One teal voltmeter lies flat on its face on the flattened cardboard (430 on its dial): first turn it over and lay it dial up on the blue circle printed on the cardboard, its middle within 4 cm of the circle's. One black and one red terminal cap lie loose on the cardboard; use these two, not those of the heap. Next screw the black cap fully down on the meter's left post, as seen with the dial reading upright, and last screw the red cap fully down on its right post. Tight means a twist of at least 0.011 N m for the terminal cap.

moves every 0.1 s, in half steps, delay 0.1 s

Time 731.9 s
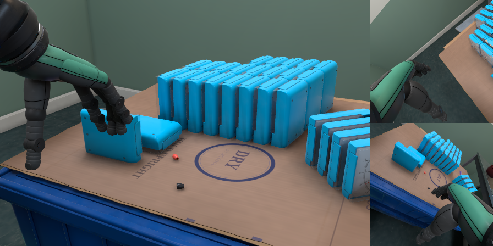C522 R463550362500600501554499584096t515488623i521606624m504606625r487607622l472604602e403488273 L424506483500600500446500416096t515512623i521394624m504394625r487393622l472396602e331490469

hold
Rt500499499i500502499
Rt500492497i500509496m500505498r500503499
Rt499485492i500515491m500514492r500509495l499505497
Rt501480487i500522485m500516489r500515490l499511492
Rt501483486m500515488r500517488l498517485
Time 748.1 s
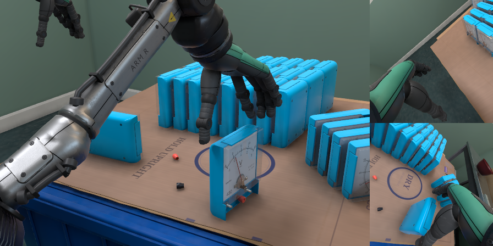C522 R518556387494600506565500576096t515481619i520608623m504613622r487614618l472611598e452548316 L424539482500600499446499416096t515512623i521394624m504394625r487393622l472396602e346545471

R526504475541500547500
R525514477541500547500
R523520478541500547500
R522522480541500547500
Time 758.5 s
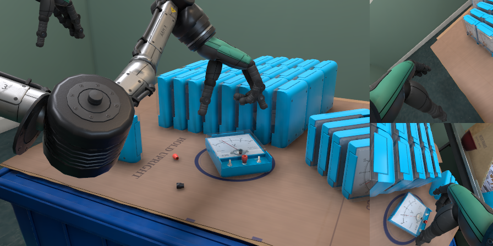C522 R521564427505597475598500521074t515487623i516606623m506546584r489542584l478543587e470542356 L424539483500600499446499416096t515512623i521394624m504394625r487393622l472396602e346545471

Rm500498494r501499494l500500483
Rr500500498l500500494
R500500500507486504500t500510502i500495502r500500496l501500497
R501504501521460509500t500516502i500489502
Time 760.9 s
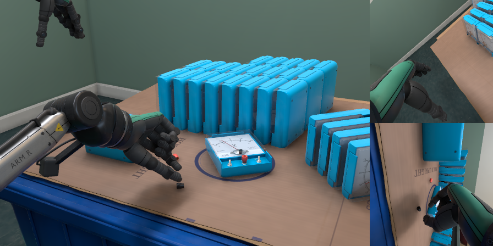C522 R493583399571570504495500600011t515528624i516565626m506543574r490540566l479539560e423552299 L424539483500600499446499416096t515512623i521394624m504394625r487393622l472396602e346545472

R500524500
R500518500
hold
hold
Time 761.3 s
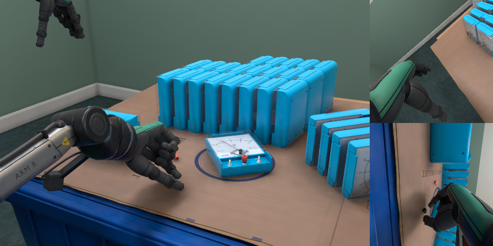C522 R493586399570571506491500600011t515528624i516565626m506543574r490540566l479539560e423551298 L424539483500600499446499416096t515512623i521394624m504394625r487393622l472396602e346545472

hold
R500502500
R500504500
R500508500497498500500
R499508499
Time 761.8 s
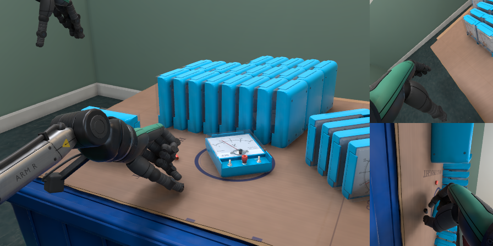C522 R493587399570571506491500600011t515528624i516565626m506543574r490540566l479539560e423551298 L424539483500600499446499416096t515512623i521394624m504394625r487393622l472396602e346545472

R499508499500500500500
R500508500
R500510500500500500500
R500500500i499501500
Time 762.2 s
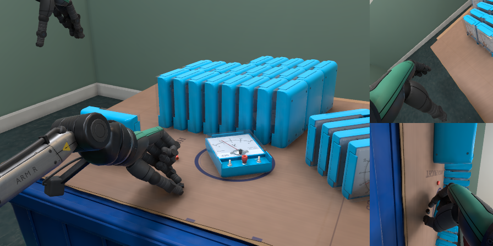C522 R493588399571570507491500600011t515528624i515564625m506543574r490540566l479539560e423551298 L424538482500600499446499416096t515512623i521394624m504394625r487393622l472396602e346545471

hold
Ri500501500
hold
hold
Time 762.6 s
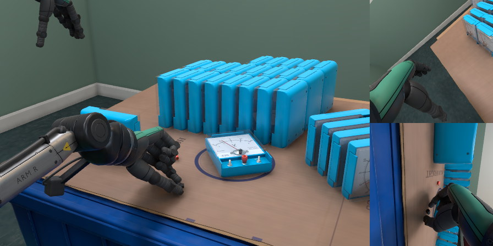C522 R493588399570571506491500600011t515528624i515565625m506543574r490540566l479539560e423551298 L424539483500600499446499416096t515512623i521394624m504394625r487393622l472396602e346545472

hold
hold
hold
hold
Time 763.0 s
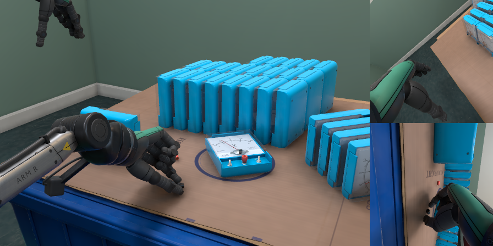C522 R493588399570571506491500600011t515528624i515565625m506544574r490540566l479539560e423551298 L424539483500600499446499416096t515512623i521394624m504394625r487393622l472396602e346545472

hold
Rt500505500i500496500
hold
Rt500505500i500495500
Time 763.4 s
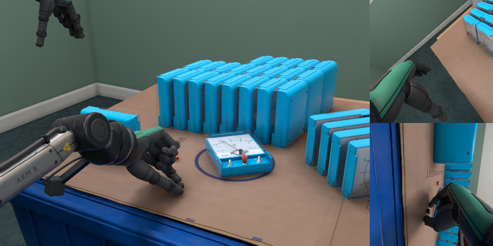C522 R493588399570571506491500600008t515530624i515564625m506544574r490540566l479539560e423551298 L424539483500600499446499416096t515512623i521394624m504394625r487393622l472396602e346545472

Rt500504500i501495500
Rt500504500i501494500
Rt500504500i501494500
Rt500504500i501493500
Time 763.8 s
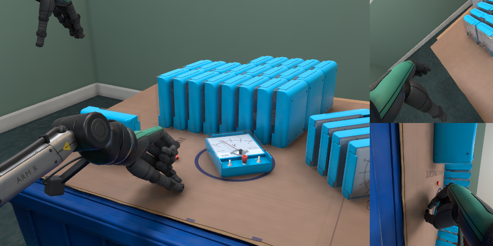C522 R493588399570571507490500600000t515536624i516559626m506544574r490540566l479539560e423551298 L424539483500600499446499416096t515512623i521394624m504394625r487393622l472396602e346545472

Rt500505500i501492499
Rt501503499i501494498m500500499l500500499
Rt501507497i501491496m500500497r500500498l500500498
Rt502511496i502489496r500500497l501500497
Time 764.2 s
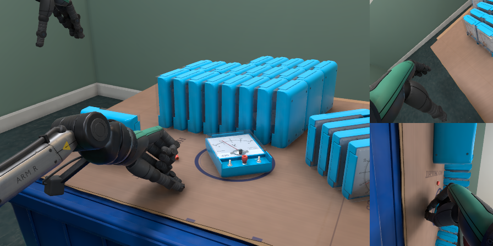C522 R493588399570571507490500600000t515537625i516556626m506544574r490540566l478539559e423551298 L424539483500600499446499416096t515512623i521394624m504394625r487393622l472396602e346545472

Ri502490496m500500497r500500497
Ri502489496m500500497r500500497l501501497
Rm500500497r500500497
Rm500500497r500500497l500500498
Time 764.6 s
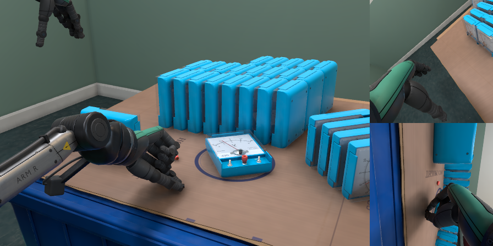C522 R493588399570571506491500600000t515538624i516556626m506544570r490540562l479540556e423551298 L424539483500600499446499416096t515512623i521394624m504394625r487393622l472396602e346545472

Rm500500497r500500497l500500498
hold
Rm500500497r500501497l500501498
Rt502509497i502490497m500500497l500501498
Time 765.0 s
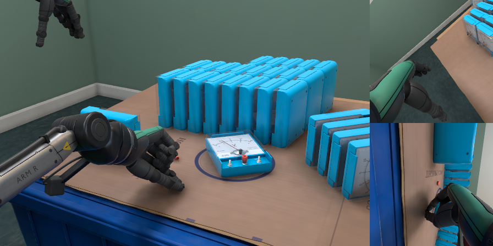C522 R493588399570571506491500600000t515538624i516556626m506544567r490540559l479540553e423551298 L424539483500600499446499416096t515512623i521394624m504394625r487393622l472396602e346545472

R500488500i501492497m500500497
R500472500t502507498i501492498m500501498r500501499l500501499
R504448501504504507500t501505498i501494498m500501500r500502499
R510430501507508515500t501504499i501495499m500500502r500501501l501500501
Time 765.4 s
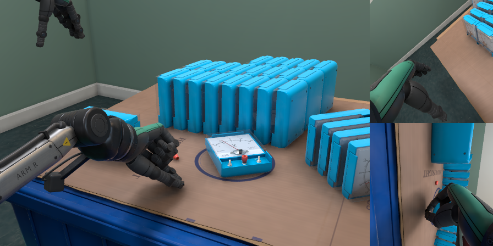C522 R493585399570571506491500600000t516538624i516556626m506545563r490542557l478541552e425549298 L424539483500600499446499416096t515512623i521394624m504394625r487393622l472396602e346545472

R523438505514516532500m500499503r500500502l501499502
R534462510520522546500t500505499m500499503r500499503
R541480512523528555500l500499502
R543486510524530556500
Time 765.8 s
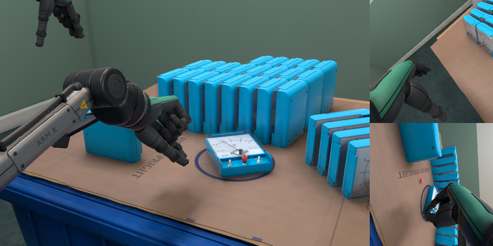C522 R497575400550586507505489599000t515537625i516556626m506544567r490542559l479541553e435549302 L424539482500600499446499416096t515512623i521394624m504394625r487393622l472396602e346545472

R543488510524530556500
R543490510524528556500
R541492509524528556500
R541494509524528556500
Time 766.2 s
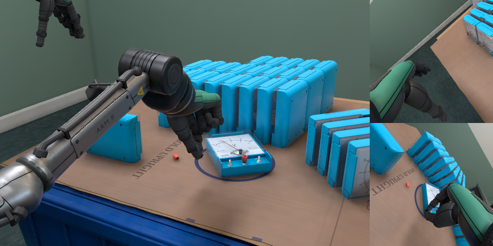C522 R506573403510598517535480592000t515537625i516556626m506544567r490541560l478540554e444549308 L424539483500600499446499416096t515512623i521394624m504394625r487393622l472396602e346545472

R541498509524530556500
R543500507524530556500
R543502507524528556500
R541502509525528555500t501506498m500500501
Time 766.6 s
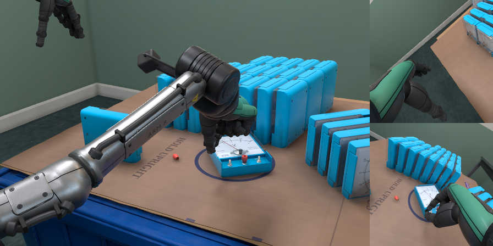C522 R512573406479592532557485581000t515537625i516556626m506544567r490541560l479540554e450548314 L424539483500600499446499416096t515512623i521394624m504394625r487393622l472396602e346545472

R538508509524528553500
R536518506523528552500
R524530504515520536500
R511540503506510517500e500510511
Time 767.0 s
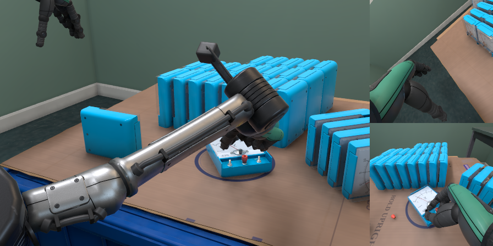C522 R519574408455573552575499566000t515538624i516556626m506544568r490541560l478540554e454550320 L424539483500600499446499416096t515512623i521394624m504394625r487393622l472396602e346545472

R501530501e497506503
R500512500501500499500e499502499
Re499500499
hold
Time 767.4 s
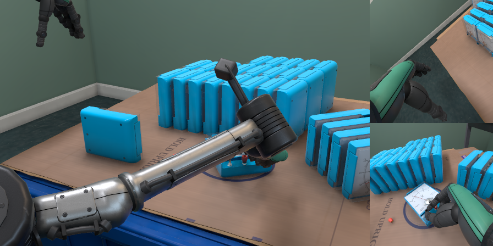C522 R520579408454570554576500565000t515539624i516555626m506544568r490541560l478540554e454551320 L424539483500600499446499416096t515512623i521394624m504394625r487393622l472396602e346545472

Rt500502500i500497499
hold
R499486499
R499474499i501496499
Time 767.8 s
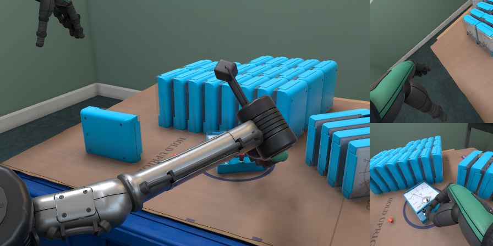C522 R520579408454570554576500565000t515540624i516553625m506544568r490541560l478540554e454550320 L424539483500600499446499416096t515512623i521394624m504394625r487393622l472396602e346545471

R499476499t500503499
R500492500499500501500i501495499
R500500500i500496499
hold
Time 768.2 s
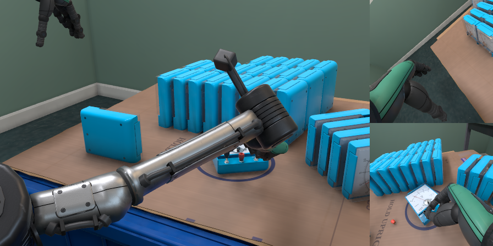C522 R520576408454571554576501565000t515540624i517552626m506544568r490541560l478540554e454549320 L424539483500600499446499416096t515512623i521394624m504394625r487393622l472396602e346545472

Rt500504499
Rt503503500i500499500m500500501
Rt524514495i498529503m499499517r500497505l501500501
Rt542528484i499560495m498520547r499502533l501498516
Rt542540470i507580475m497571552r495539558l494515542
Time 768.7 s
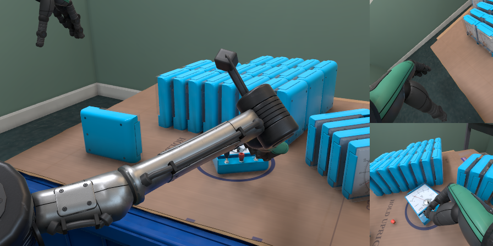C522 R520576408454571554576501565000t531548622i515568629m506542579r491539564l479540556e454549320 L424539483500600499446499416096t515512623i521394624m504394625r487393622l472396602e346545472

Rt521544460i510561471m499603519r491594538l484556544
Rt499538465i509534474m500582489r492596505l480581514
Rt492522479i506513487m501537481r498560481l486565488
Rt494508493i503504495m500507494r501516490l496528484
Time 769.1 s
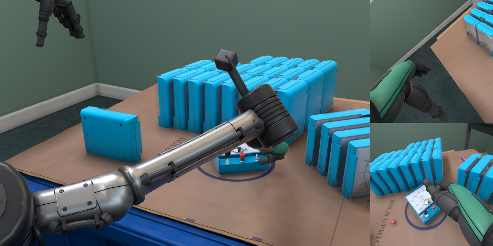C522 R520576408454571554576501565028t562599578i524639602m504644611r482632609l461606599e454549320 L424539483500600499446499416096t515512623i521394624m504394625r487393622l472396602e346545472

Rt498496506i503497503m500480511r502494504
Rt494488514i503484513m501424513r503446518l503478513
Rt485482517i503480514m501399475r506406491l512435509
Rt477481512i502481512m501425441r506415451l517421476
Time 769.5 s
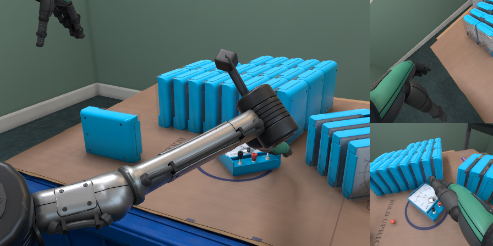C522 R520576408454571554576501565000t551591589i529623615m505569619r486581620l465590603e454549320 L424539483500600499446499416096t515512623i521394624m504394625r487393622l472396602e346545472

Rt482490506i500488506r504455443l513447453
Rt491496500i500495501r501492467l508484460
Rt498498500i500499499m500500494l503499486
Rt500497501r500501494l501501495
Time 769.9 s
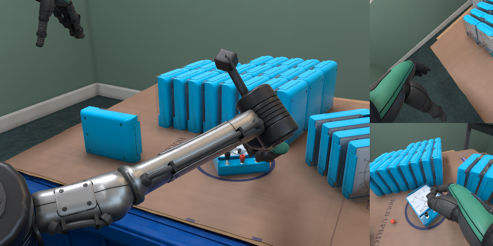C522 R520576408454571554576501565000t533581594i528608623m505540565r490536564l478537558e454549320 L424539483500600499446499416096t515512623i521394624m504394625r487393622l472396602e346545472

R494490497486496500500t500499500i500502498
R487476493459490500500t500498500i500503498r500500498l500500498
R480464492439484497500i501504498r500501499l500500499
R477462492432482499500
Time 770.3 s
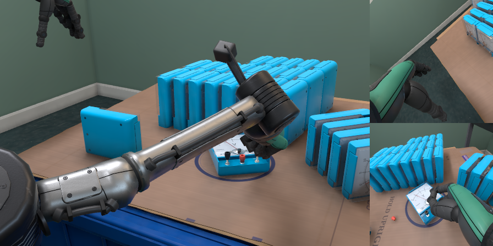C522 R518573407452579538573512567000t533579595i528606624m505540564r490537560l478537555e460538319 L424539482500600499446499416096t515512623i521394624m504394625r487393622l472396602e346545472

R476466494435482499500
R480468489439484500500
R480470486442486500500e534318551
R480468486439486497500e520340577
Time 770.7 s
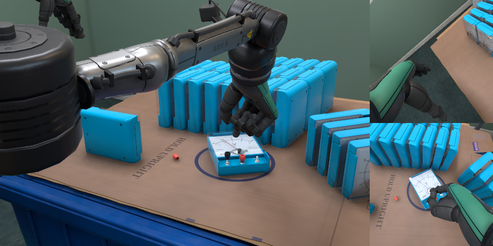C522 R514567403451587494565542563000t533578595i529606624m505540564r490538559l478538554e469505326 L424539483500600499446499416096t515512623i521394624m504394625r487393622l472396602e346545471

R474474495441484499500
R484480499460488498500
hold
hold
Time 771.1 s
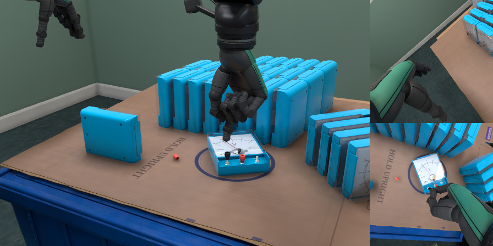C522 R510562401454580461561560551000t533578595i529606624m505540564r490538559l478538554e471490338 L424539483500600499446499416096t515512623i521394624m504394625r487393622l472396602e346545472

R501498499
hold
hold
R517496494500454503500
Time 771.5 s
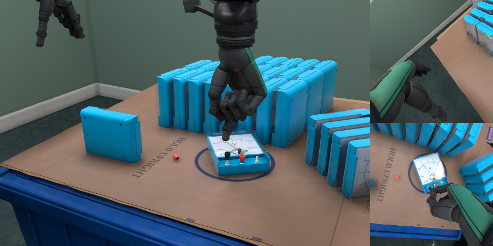C522 R510562401454580461561560552000t533578595i529606624m505540564r490538559l478538554e471490338 L424539483500600499446499416096t515512623i521394624m504394625r487393622l472396602e346545472

R534494488500410503500
R542496493501386501500
R541500500501384501500
R537500510501384501500
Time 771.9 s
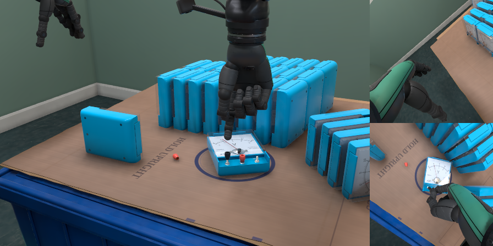C522 R519561399490580440512560579000t533578595i529606624m505540564r490538559l478538554e472490345 L424539483500600499446499416096t515512623i521394624m504394625r487393622l472396602e346545472

R534500516501386501500
R530498523503384500500
R526500528503384500500
R519500535501384501500
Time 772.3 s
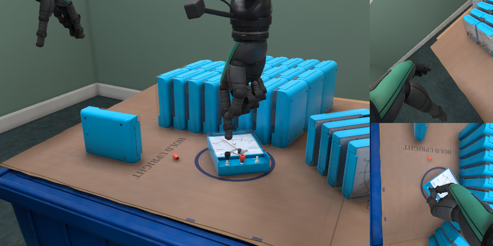C522 R527561404537580453451560563000t533578595i529606624m505540564r490538559l478538554e473491351 L424539483500600499446499416096t515512623i521394624m504394625r487393622l472396602e346545472

R514500538501384501500
R504498540501384501500
R497498538501386501500
R487500537501386501500
